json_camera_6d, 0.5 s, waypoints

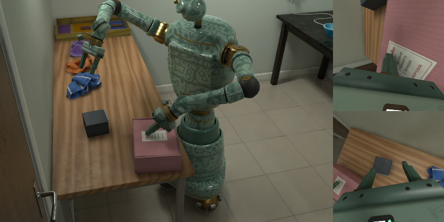R -382 -202 1684, -35 92 17, -75 -38 54, 74. L -83 97 1597, -74 60 30, 66 59 47, 0. Base. Camera 1083, 1 -83 -56
{"right": {"position": [-0.382, -0.202, 1.684], "rotation": [-0.564, -0.067, -0.823, -0.747, -0.384, 0.544], "gripper": 0.074}, "left": {"position": [-0.083, 0.097, 1.597], "rotation": [-0.108, -0.543, 0.833, 0.662, 0.586, 0.468], "gripper": 0.000}, "base": [0.000, 0.000, 0.000]}

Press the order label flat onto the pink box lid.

{"right": {"position": [-0.381, -0.202, 1.684], "rotation": [-0.564, -0.068, -0.823, -0.747, -0.384, 0.543], "gripper": 0.074}, "left": {"position": [-0.053, 0.099, 1.604], "rotation": [-0.115, -0.548, 0.828, 0.662, 0.579, 0.475], "gripper": 0.000}, "base": [0.000, 0.000, 0.000]}
